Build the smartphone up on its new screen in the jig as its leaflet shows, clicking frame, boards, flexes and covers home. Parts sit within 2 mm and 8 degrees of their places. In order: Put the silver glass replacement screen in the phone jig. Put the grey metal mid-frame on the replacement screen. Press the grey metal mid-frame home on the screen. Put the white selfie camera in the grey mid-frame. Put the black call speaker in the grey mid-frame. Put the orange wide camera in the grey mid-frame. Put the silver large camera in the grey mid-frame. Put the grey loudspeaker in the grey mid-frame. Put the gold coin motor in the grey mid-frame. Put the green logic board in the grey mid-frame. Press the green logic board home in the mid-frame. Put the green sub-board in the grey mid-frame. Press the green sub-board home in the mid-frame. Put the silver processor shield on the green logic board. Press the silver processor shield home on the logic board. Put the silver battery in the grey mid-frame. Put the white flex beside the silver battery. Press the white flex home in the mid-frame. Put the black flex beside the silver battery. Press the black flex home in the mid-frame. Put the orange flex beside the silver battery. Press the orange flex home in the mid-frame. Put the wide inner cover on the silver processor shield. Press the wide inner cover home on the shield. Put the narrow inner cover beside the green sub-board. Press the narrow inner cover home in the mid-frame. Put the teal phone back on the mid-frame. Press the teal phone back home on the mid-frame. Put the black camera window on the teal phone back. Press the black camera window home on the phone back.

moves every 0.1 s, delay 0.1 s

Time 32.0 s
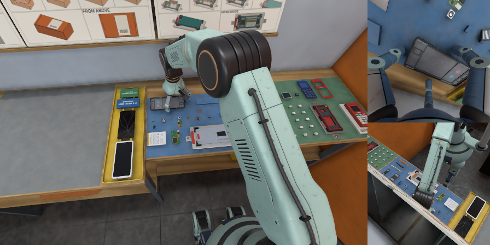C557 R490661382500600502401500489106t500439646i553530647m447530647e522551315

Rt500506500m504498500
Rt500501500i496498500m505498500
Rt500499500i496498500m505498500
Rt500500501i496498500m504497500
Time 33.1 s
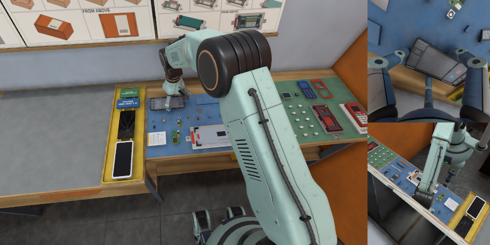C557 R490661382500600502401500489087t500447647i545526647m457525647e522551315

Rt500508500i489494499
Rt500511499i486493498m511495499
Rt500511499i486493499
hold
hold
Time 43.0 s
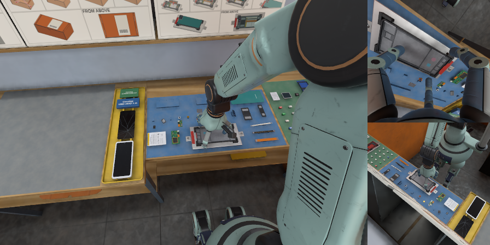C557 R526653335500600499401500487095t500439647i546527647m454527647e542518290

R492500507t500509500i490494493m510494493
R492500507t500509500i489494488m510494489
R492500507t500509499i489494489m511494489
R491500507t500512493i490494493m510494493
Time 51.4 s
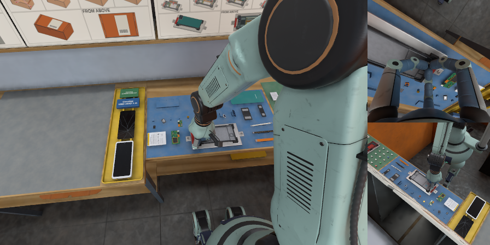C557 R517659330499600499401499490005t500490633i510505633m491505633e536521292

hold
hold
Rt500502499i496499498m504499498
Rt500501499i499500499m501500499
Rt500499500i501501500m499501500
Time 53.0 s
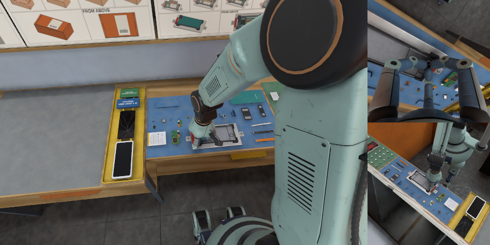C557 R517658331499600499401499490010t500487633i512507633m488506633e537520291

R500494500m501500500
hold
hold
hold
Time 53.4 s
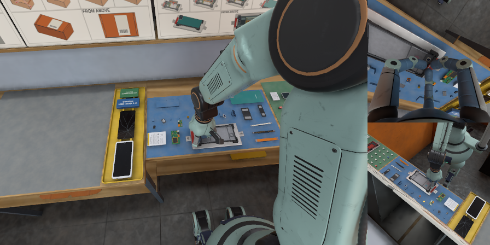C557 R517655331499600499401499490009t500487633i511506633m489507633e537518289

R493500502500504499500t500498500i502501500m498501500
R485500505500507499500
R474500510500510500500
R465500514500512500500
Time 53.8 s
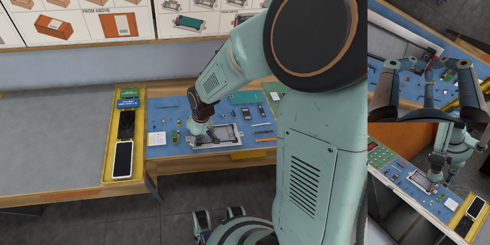C557 R515655331500600499400500493011t500486633i511507633m488507633e536519290

R458500515500513500500
R456500516500513500500
R455500517500513501500
R456500517500513501500
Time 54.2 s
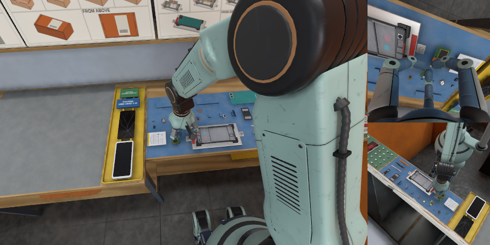C557 R499655337501600499401501511013t500485633i513507633m487508633e528524294

R456500517501512501500
R457501516501512500500
R461503514500513500500
R467506513500512501500
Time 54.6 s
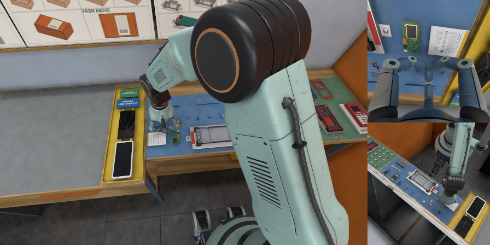C557 R478655345501600499405501532013t500485633i513507633m487508633e518532298

R479509508501508501500
R490511504501505501500
R496507501
hold
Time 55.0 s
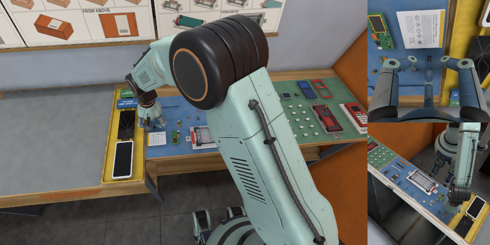C557 R468659349500600499411501545013t500485633i513507633m487508633e512538301

R500500500500500500500
hold
hold
R501504500500502500500
R501508501500505500500
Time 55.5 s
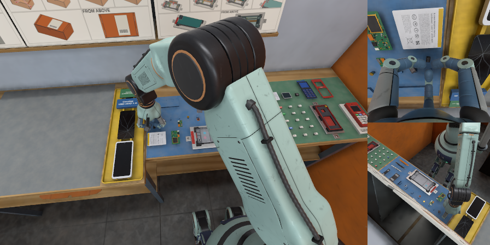C557 R468660349500600499411501545013t500485633i513507633m487508633e512539301

R501510501500506500500
R501509501500506500500
R501508501500504500500
R500506501
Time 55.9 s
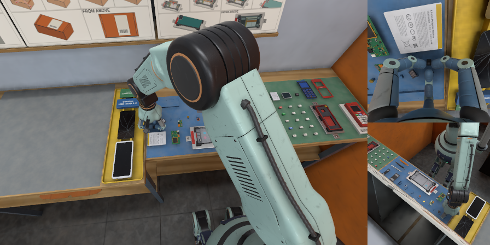C557 R468664349500600499415501553013t500485633i513507633m487508633e511541302

R500504500
R500503500
hold
hold
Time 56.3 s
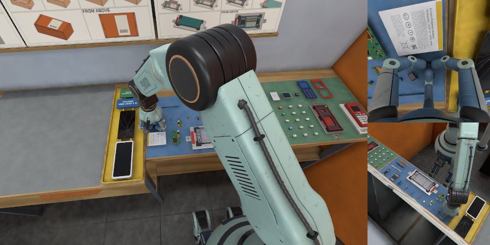C557 R468666349500600499415501553013t500485633i513507633m487508633e510542303

hold
Rt500505500i495497500m505497500
hold
Rt500505500
Rt500500499i500499499m505497500
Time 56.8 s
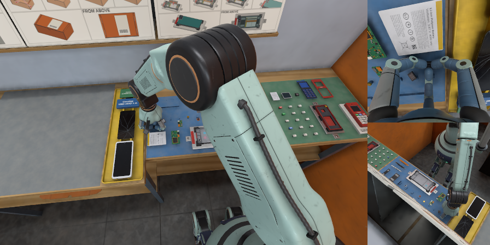C557 R468665349500600499415501553009t500487634i511508635m490506633e510542303

Rt500503497i496496496m503498497
Rt500504497i494495495m504497496
hold
Ri494496496m502499498
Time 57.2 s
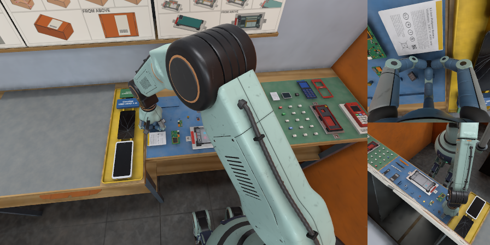C557 R468665349500600499415501553007t500487634i511507634m492504632e510542303

hold
hold
R501496499
R502490499
R510485497500499500500t500504497i495494496
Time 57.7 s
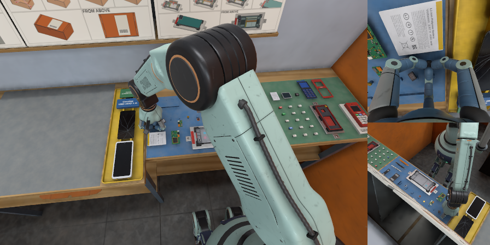C557 R468665349500600499415501553007t500487634i510508634m492505632e511542303

R520484494500498500500
R532486491500497500500
R541491488500496500500
R546496487500496500500
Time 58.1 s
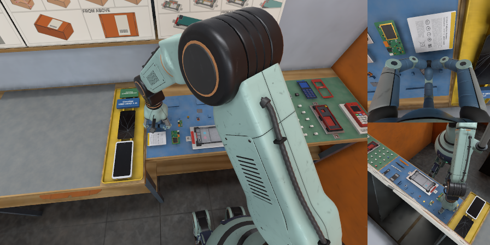C557 R476659347500600499414500551007t500487634i510508634m492504632e517534300

R548499486499497500500m501500499
R547500486499497499500
R547500486500497499500
R545501487500497499500
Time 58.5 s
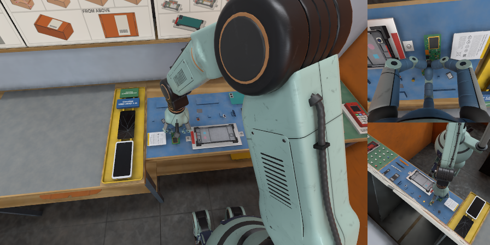C557 R497658341500600499411500546007t500487633i510508634m492505632e527526296

R542502488500497499500i496493495m501500500
R532503491500497499500
R520503494500498500500
R509502497
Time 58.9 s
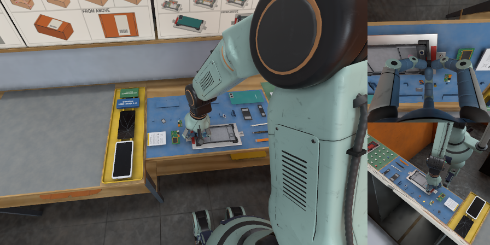C557 R514658336500600499409500542007t500487633i511508634m492505632e535522294

R503501499499499499500i496494496m499500500
R500500500
hold
R500500500i496495497m502499499
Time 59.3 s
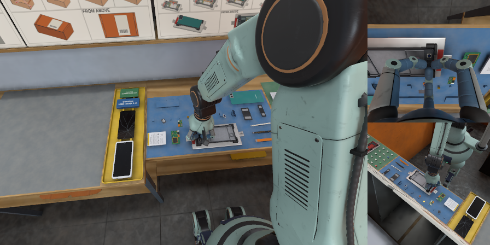C557 R517659335500600498409501541007t500487633i510508634m492505632e536522294

R500502500
R500504499
R499503499501500500500m500499500
R500502500
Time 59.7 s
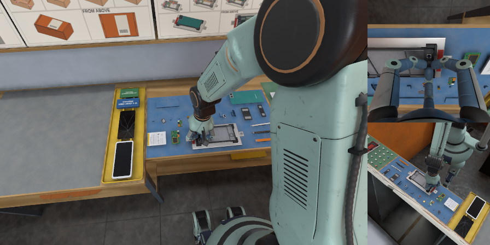C557 R517660335500600498409501541007t500487633i511508634m492505632e536522295

R500501500
hold
hold
R500501500t500502499i498497499
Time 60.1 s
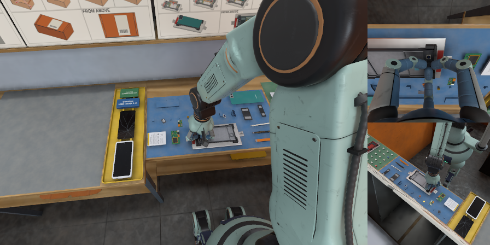C557 R517660335500600499409501541007t500487633i510508634m492504632e536522295

Rt500501500i500500501
Rt500498500i502501500m498501500
Rt500498500
hold
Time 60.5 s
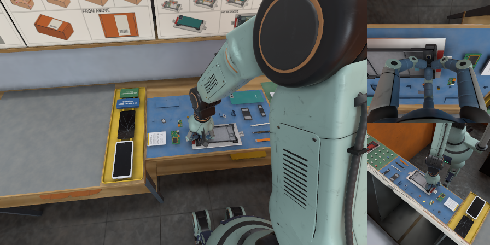C557 R517660335500600499409500541008t500487634i510508634m492504632e536522295

Rm499501500
Ri502501501
hold
R500499500i502502501
R500497500i503502501
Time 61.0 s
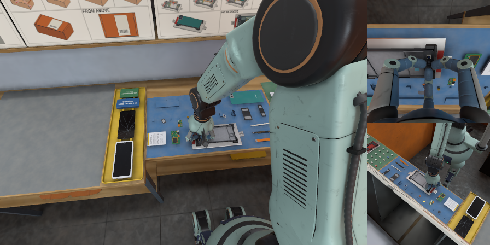C557 R517660335500600499409501541011t500485634i511508633m490505632e536522295

R500493500i501501501m499501500
R500490500t500501499i500499499
R500490500i499498499
R500492500
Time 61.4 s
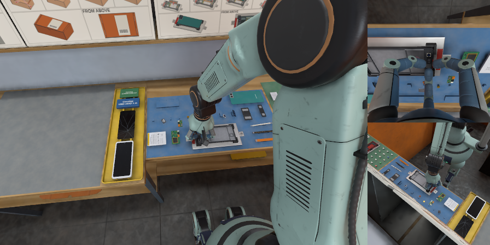C557 R517657335500600499409500541013t500485634i513510634m489506632e536521293

R500496500i499498499
hold
R500500500
hold
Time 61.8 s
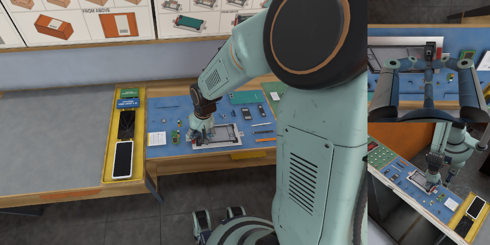C557 R517655335500600499409501541011t500486633i512507633m489506632e537520291

hold
R500495500500503500500t500488500i510506500m489507500
R500491501500507500500t500480503i520512507m479512507
R500492502500511500500t500476510i524514512m475514513
R500495504501513500500t500478513i519511512
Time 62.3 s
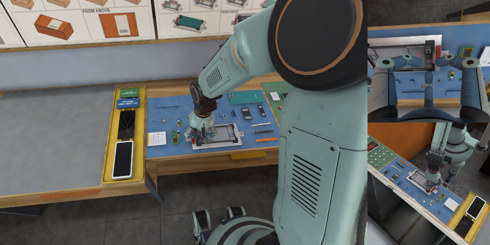C557 R517653335500600499412501547040t500472635i524514637m476514636e537519290

R499497505501513500500i512506507m488507507
R499499504501513501500i505503503
R500500504501514501500i502501501
R500500504501514500500m499501501
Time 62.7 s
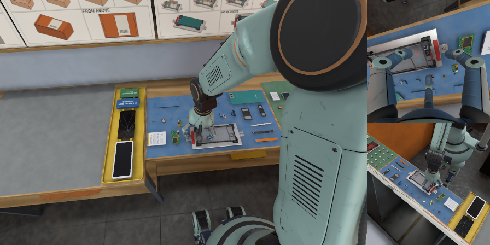C557 R516652337500600501423499564076t500454647i540523646m460523646e538518290

R499500504501513500500
R499500504501513500500
R500500504501513501500
R500500504501513501500
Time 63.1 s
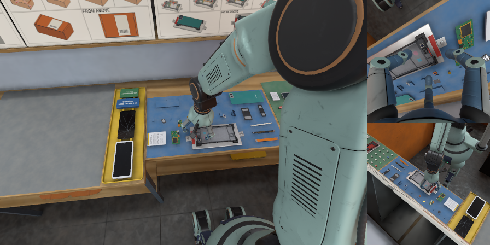C557 R516652339500600502438498578077t500454647i540523646m460524647e538519290

R500500504501514500500
R499500504501514500500
R499500504501513501500
R500500504500513501500
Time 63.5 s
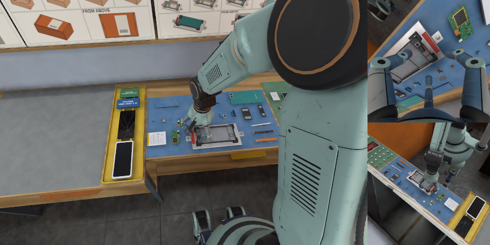C557 R516652341500600504455497589077t500454647i540523646m460524647e538519290

R500500504500513501500
R499500504501513501500
R499500504501514501500
R500500503501513501500
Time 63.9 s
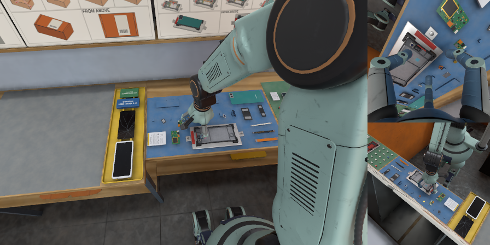C557 R516652343499600505474495596077t500454647i540523646m460524647e538519291

R500501503501511500500
R500500502501509500500
hold
hold
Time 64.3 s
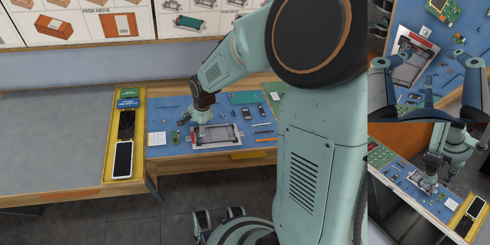C557 R516652344499600506489494599077t500454647i540523646m460524647e537520291

hold
R500502500
R500503500
R500506500
R500507500
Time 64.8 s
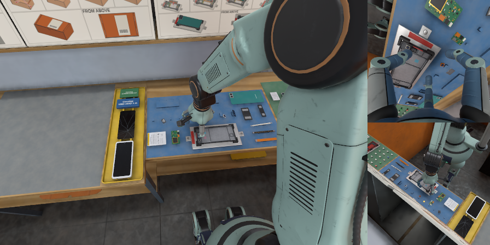C557 R516653344499600506489494599077t500454647i540523646m460524647e537520292

R500507500
R500506500
R500504500
R500502500
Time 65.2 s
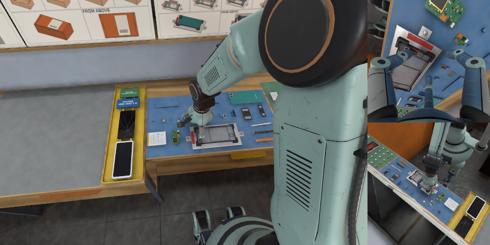C557 R516655344499600506489494599077t500454647i540523646m460524647e537521294

hold
R500500501
R500500502
R500500502
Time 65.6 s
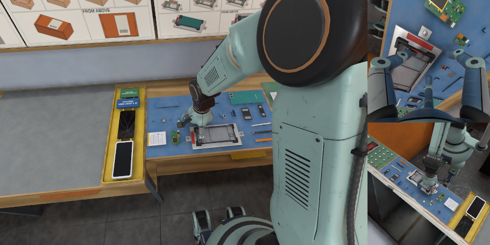C557 R516656344499600506489494599077t500454647i540523646m460524647e536522294

R499500502
R499500502
hold
hold
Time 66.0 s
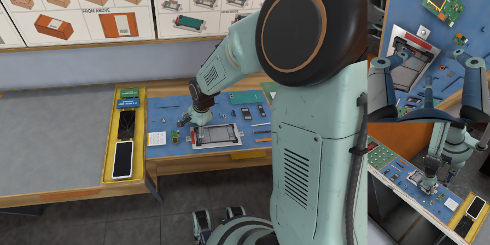C557 R516656345499600506489494599077t500454647i540523646m460524647e536522294

R500498500
R500496500
R500494500
R501494496499500500500
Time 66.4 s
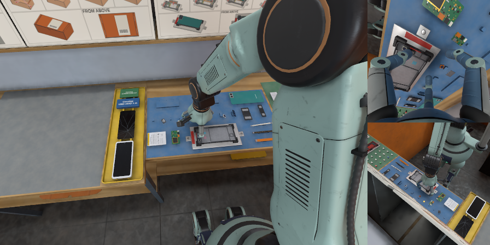C557 R516655345499600506489494599077t500454647i540523646m460524647e537522294

R502496480495500500500
R504498466493500500500
R503499474495500499500
hold
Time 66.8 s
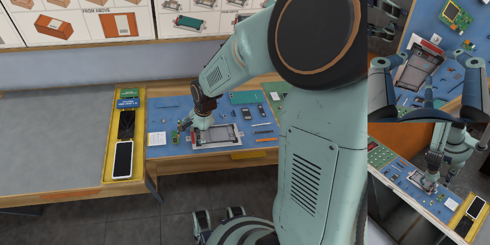C557 R517653335500600500489500599077t500454647i540523646m460524647e538519290

hold
hold
R500500503500496500500t500505496i495497496m505497496
R500500506500491500500t500510492i490494489m510494489
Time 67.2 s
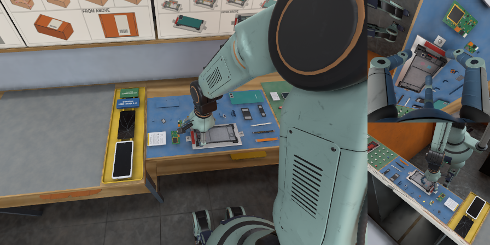C557 R517653335500600499488501599076t500454647i540523646m460523647e537519290

R501500511501487499500t500512488i488493487m511494487
R502500516501484498500t500512490i490494490m510494490
R502500519501482498500t500509493i491495495m510494495
R501500520501482498500t500505497i497498498m503498498
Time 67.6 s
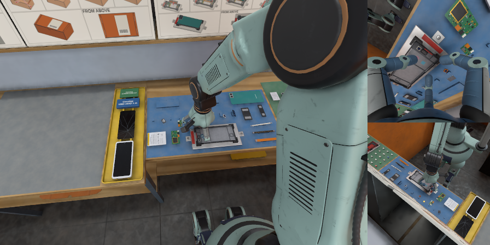C557 R517653339502600500471501596049t500467635i527516634m472516634e537520292

R501500519500482498500t500503499i495497499m505497499
R501500519500482498500t500503500i497498500
R501500520501482498500t500495503i497498499m503498499
R502500519500483497500t500506497i488493494m512493494
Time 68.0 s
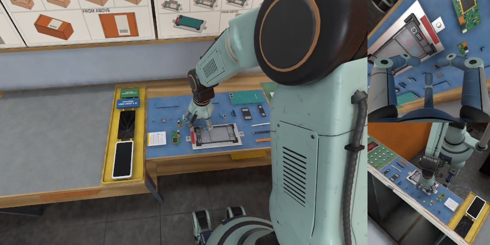C557 R518653349504600501443502582034t500474633i521512632m479512632e536523296

R502500519500483497500t500505498i496498498m504498498
R501500519500483498500t500512494i491495495m509495495
R501501518500483498500t500500501i506504504m494503504
R501502515500484498500
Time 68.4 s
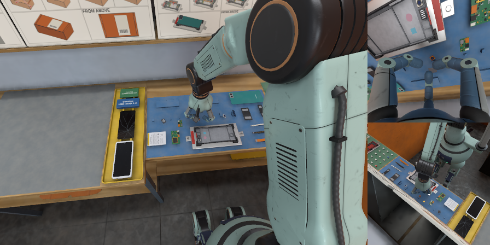C557 R518653357507600502424504565018t500480630i513508628m486508628e536526299

R501505509500488498500m493504504
R500506504501493499500t500498501
R500505501
R500502500
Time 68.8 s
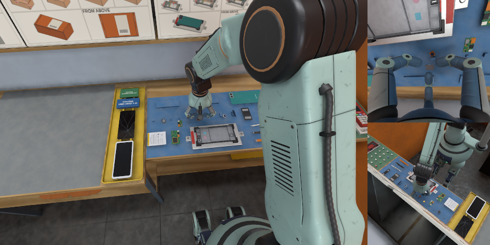C557 R519655360509600504415506553031t500476632i520512633m480512633e535529302

R500500500500500500500
hold
R500501500
R500506500
R500512500500501500500
R500516500
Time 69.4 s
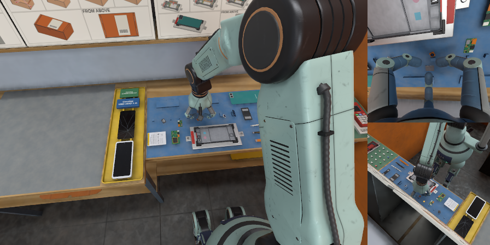C557 R519657360509600504415506553032t500476632i521512633m479512633e535530303

R501516500500501500500
R501513500
R500509500
R500507500
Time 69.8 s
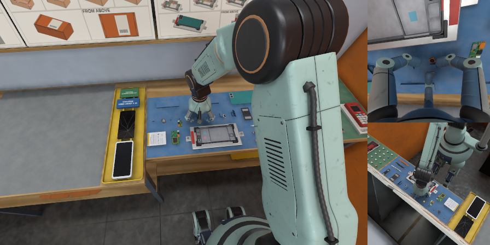C557 R519663360509600503416506554032t500476632i521512633m479512633e534533306

R501505500
R504502502
R507501503
R509500503
